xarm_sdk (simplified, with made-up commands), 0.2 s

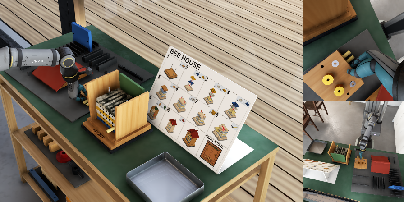R 649 -23 35, 71 17 -68, -66 -16 -73, 0, tips 14 33 104, 14 52 106, 5 38 52. Base. Camera -93 -1333 1131, 51 61 -60, 77 -64 1
arm.set_servo_cartesian([648.9, -23.2, 34.8, -133.2, -0.2, -76.4])
arm.set_gripper_position(0)
arm.move_thumb(13.9, 32.8, 104.3)
arm.move_index(14.1, 51.6, 106.3)
arm.move_middle(5.4, 38.1, 52.3)
base.move(0.0, 0.0, 0.0)

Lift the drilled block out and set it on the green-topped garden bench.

arm.set_servo_cartesian([645.1, -23.1, 38.5, -132.1, -0.1, -76.4])
arm.set_gripper_position(14)
arm.move_thumb(13.9, 30.8, 104.3)
arm.move_index(13.8, 51.9, 105.0)
arm.move_middle(5.3, 38.1, 52.2)
base.move(0.0, 0.2, 0.0)
